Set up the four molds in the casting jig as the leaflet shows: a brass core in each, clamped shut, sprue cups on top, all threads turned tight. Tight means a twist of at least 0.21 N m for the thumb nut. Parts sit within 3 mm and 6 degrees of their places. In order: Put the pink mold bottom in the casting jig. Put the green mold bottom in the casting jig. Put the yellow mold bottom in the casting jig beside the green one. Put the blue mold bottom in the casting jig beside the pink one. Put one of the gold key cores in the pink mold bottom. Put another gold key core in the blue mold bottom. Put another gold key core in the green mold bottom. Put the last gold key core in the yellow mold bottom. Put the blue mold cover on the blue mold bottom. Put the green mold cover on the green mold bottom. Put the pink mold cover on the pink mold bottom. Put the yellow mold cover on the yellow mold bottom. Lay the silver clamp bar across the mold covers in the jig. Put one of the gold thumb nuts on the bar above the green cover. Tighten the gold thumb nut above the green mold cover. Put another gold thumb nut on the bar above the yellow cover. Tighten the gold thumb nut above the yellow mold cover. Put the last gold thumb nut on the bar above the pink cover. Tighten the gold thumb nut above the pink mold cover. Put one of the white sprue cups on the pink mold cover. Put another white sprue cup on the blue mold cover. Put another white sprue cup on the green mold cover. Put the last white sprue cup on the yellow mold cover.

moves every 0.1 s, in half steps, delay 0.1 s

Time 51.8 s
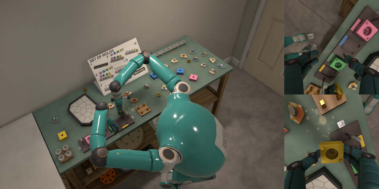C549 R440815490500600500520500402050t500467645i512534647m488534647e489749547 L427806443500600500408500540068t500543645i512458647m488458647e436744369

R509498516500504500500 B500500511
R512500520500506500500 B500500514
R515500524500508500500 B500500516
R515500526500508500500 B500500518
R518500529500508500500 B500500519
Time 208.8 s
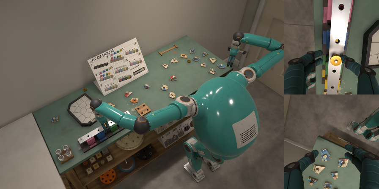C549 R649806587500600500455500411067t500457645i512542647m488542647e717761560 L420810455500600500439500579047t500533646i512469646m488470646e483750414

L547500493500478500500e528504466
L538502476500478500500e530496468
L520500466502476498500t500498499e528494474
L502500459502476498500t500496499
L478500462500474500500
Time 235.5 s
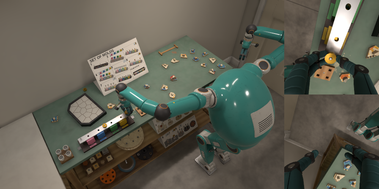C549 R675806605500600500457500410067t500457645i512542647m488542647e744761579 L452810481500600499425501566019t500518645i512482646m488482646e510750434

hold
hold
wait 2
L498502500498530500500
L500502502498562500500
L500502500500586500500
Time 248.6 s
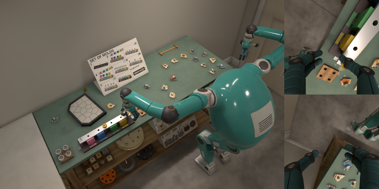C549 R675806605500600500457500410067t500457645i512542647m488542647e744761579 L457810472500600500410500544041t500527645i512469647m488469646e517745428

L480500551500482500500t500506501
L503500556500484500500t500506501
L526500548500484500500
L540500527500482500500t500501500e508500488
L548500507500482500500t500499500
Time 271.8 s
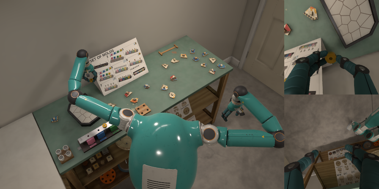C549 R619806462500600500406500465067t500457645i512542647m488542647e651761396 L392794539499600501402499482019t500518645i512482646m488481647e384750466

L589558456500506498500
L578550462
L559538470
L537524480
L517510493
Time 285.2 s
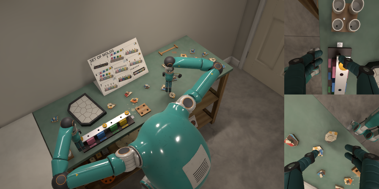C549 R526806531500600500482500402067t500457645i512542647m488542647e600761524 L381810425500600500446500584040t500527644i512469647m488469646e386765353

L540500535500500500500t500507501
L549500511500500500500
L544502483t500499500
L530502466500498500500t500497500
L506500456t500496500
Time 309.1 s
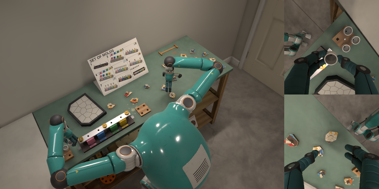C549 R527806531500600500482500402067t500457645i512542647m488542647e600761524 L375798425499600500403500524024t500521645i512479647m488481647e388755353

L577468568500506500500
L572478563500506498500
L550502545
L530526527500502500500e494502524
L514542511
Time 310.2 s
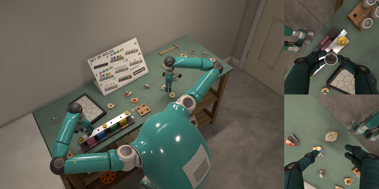C549 R527806531500600500482500402067t500457645i512542647m488542647e600761524 L392802440500600500404500528023t500521645i512479647m488481647e383757367

L496508503499500496500
L498510502499500496500
L498510500497500496500
L498510500
L500510500
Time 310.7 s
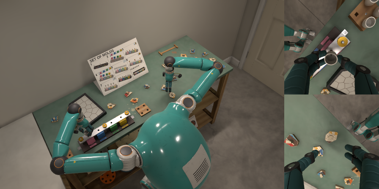C549 R526806531500600500482500402067t500457645i512542647m488542647e600761524 L391804440503600498404503528024t500521645i512479647m488481647e383758368

L500510500
L500508500
L500508500
L500508500
L500510500
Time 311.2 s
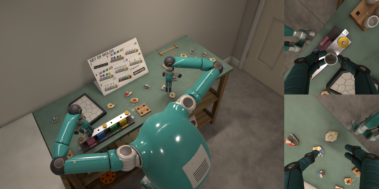C549 R526806531500600500482500402067t500457645i512542647m488542647e600761524 L391807440503600498404503528024t500521645i512479647m488481647e382759367

L500510500
L500510500
L500508500
hold
hold
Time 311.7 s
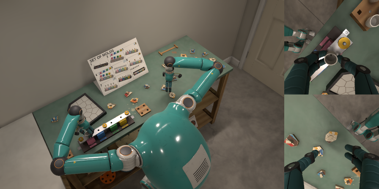C549 R527806531500600500482500402067t500457645i512542647m488542647e600761524 L392808440503600498404503528023t500521645i512479647m488481647e382760367

L500500500
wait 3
Lt500495498i500505498m500504499
Lt500499500i500501500m500501500
Lt500501500i500499500m500499500
Lt500502500i500497500m500497500
Lt500503500i500496500m500496500
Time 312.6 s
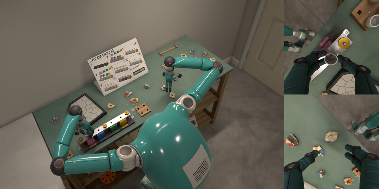C549 R527806531500600500482500402067t500457645i512542647m488542647e600761524 L392808440503600498404503528027t500523645i512478647m488479647e382760367

Lt500506500i500494500m500493500
Lt500507500i500494500m500493500
Lt500505500
hold
hold
hold
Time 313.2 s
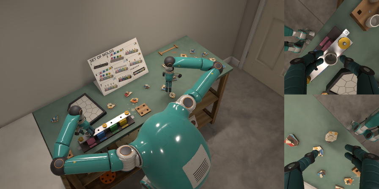C549 R526806531500600500482500402067t500457645i512542647m488542647e600761524 L392809440503600498404503528041t500530645i512471647m488471647e382760367

hold
L500478500
L498456498
L489446496
L475450489500498500500
L448476474500496502500
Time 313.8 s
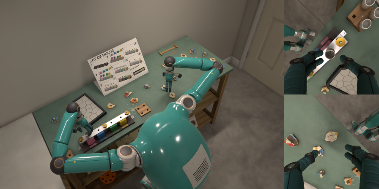C549 R527806532500600500482500402067t500457645i512542647m488542647e600761524 L389798439502600498404503527041t500530645i512471647m488471647e383757367

L421506461502494502500
L405530452502492502500
L400542450500492502500
L405546454500494502500
L418546459501496504500
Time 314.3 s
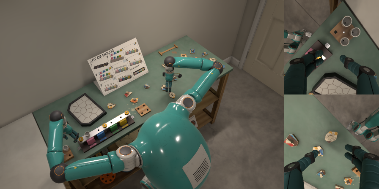C549 R526806531500600500482500402067t500457645i512542647m488542647e600761524 L364805427502600500402502521042t500530645i512471647m488471647e385759356

L448546474501496504500
L475540489
L493524497
hold
hold
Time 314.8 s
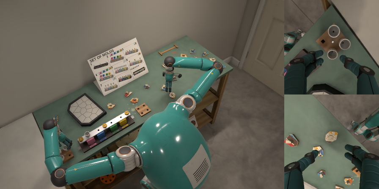C549 R526806531500600500482500402067t500457645i512542647m488542647e600761524 L357814423500600500402500519042t500530645i512471647m488471647e386762354

hold
L498514502e500494502
L495530505e498504502
L497536505e497508505
L498536502e498510500
L500520500
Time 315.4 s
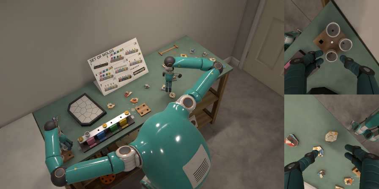C549 R526806531500600500482500402067t500457645i512542647m488542647e600761524 L356820424500600500402500519042t500530645i512471647m488471647e385763355

L502506500
hold
L500500500
Lt500496500i500505500m500505500
Lt500488500i500512500m500512500
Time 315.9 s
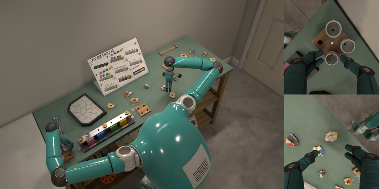C549 R526806531500600500482500402067t500457645i512542647m488542647e600761524 L356822424500600500402500519040t500529645i512471647m488472647e385763355

Lt500488500i500512500m500512500
Lt500488500i500513500m500513500
Lt500498499i500502499m500502499
Lt500495497i500503498m500503498
Lt500491496i500505497m500505497
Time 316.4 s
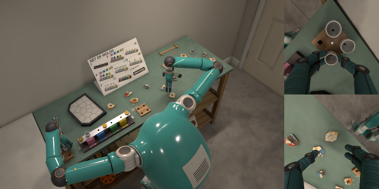C549 R527806531500600500482500402067t500457645i512542647m488542647e600761524 L356822424500600500402500519025t500522646i512480647m488480647e385763355

hold
Lt500490497i500508498m500507498
Lt500491497
hold
hold
L500476500
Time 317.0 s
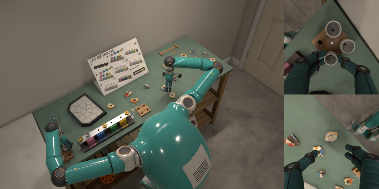C549 R526806531500600500482500402067t500457645i512542647m488542647e600761524 L356822424500600500402500519024t500521645i512480647m488480647e385763355

L500448500500502500500
L502416502500508500500
L507396505500514500500
L527402513500516500500
L552422524500518500500
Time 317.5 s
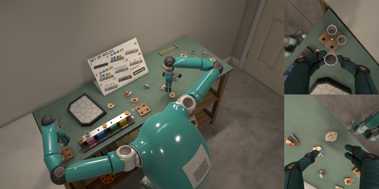C549 R526806531500600500482500402067t500457645i512542647m488542647e600761524 L359800425500600501404500528024t500521645i512480647m488480647e386758357

L577452540498520500500
L598480552498520498500e494488530
L607494556500520498500
L609498556500520500500
L609502556500520500500
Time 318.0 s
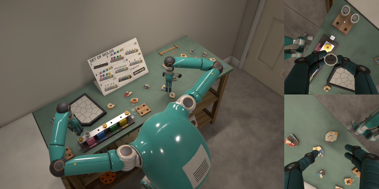C549 R527806531500600500482500402067t500457645i512542647m488542647e600761524 L385793438499600500411499546024t500521645i512480647m488480647e384755367

L607504554500520498500
L593514547500518498500
L572524537500514498500
L541536520502510498500
L514542507
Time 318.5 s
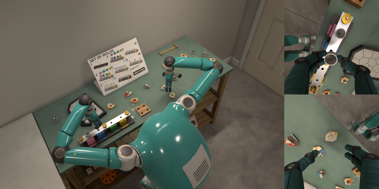C549 R527806532500600500482500402067t500457645i512542647m488542647e600761524 L407798449500600500419500559024t500521645i512480647m488480647e382757381

L500528500
hold
L500500500
hold
hold
L498504502498500498500
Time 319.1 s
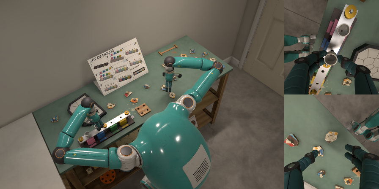C549 R526806531500600500482500402067t500457645i512542647m488542647e600761524 L408802450500600500419500559024t500521645i512480647m488480647e381759381

L496508503495500497500
L497512505495500497500
L497512505497500496500e501498506
L498510502
L500508500
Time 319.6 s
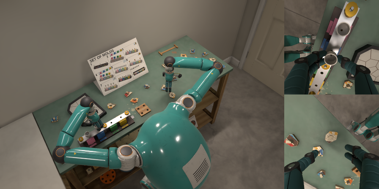C549 R526806531500600500482500402067t500457645i512542647m488542647e600761524 L407804450503600497419504559024t500521645i512480647m488480647e381759382

L500508500
L500510500
L500510500
L500508500
L500508500
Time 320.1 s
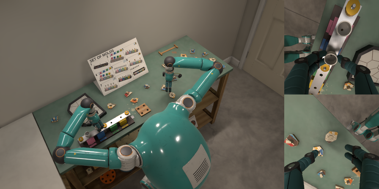C549 R526806531500600500482500402067t500457645i512542647m488542647e600761524 L407807450503600497419504559024t500521645i512480647m488480647e381760382

L500510500
L500510500
L500508500
L500506500
hold
L500500500
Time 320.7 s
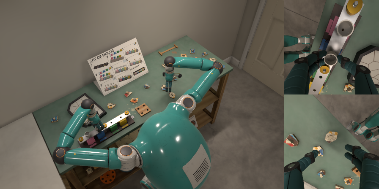C549 R527806531500600500482500402067t500457645i512542647m488542647e600761524 L407808450503600497419504559026t500522646i512479647m488480647e381761382

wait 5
Lt500494499i500505499m500505499
Lt500499500i500501500m500501500
Lt500501500i500499500m500499500
Lt500502500i500498500m500497500
Lt500503500i500496500m500496500
Lt500505500i500494500m500494500
Lt500507500i500493500m500493500
hold
hold
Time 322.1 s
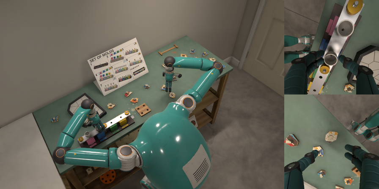C549 R526806531500600500482500402067t500457645i512542647m488542647e600761524 L407809450503600497419504559040t500529646i512472647m488472647e381761382

hold
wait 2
L500476500
L498452498
L488442492498494500500
L472446483498484500500
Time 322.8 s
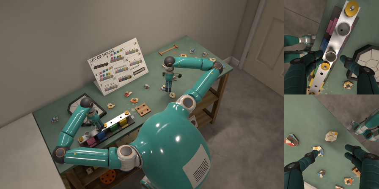C549 R526806531500600500482500402067t500457645i512542647m488542647e600761524 L406802450503600497419504559042t500530646i512470647m488471647e381758382

L440470467500476502500
L413496452500472502500
L399514443500470502500
L395522441500468502500
L393526442500466502500
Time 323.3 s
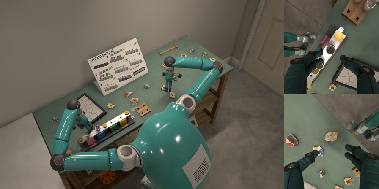C549 R526806531500600500482500402067t500457645i512542647m488542647e600761524 L386798439502600498407503537042t500530646i512470647m488471647e383758365

L393528442501466504500
L392528440501466504500e514498456
L397526441501468504500
L402528446501470504500
L415534454500472502500
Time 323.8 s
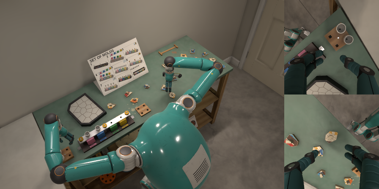C549 R527806531500600500482500402067t500457645i512542647m488542647e600761524 L356806422501600499400501506042t500530646i512470647m488471647e386759355

L445538470500480502500
L477536488500492502500
L493522497500498502500
L500508500
hold
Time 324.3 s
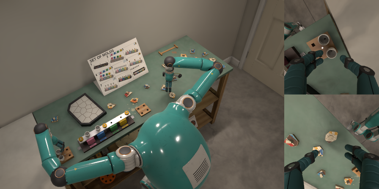C549 R526806531500600500482500402067t500457645i512542647m488542647e600761524 L346814417500600500400500494042t500530646i512470647m488471647e386761354

hold
L500514500
L500530500
L502536500
L502532500
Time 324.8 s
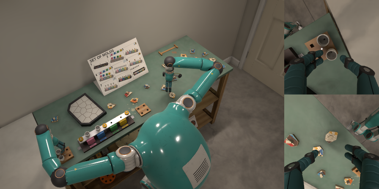C549 R526806531500600500482500402067t500457645i512542647m488542647e600761524 L346818417500600500400500494042t500530646i512470647m488471647e386762354

L500518500
hold
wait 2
Lt500491500i500510500m500509500
Lt500488500i500513500m500513500
Lt500487500i500513500m500513500
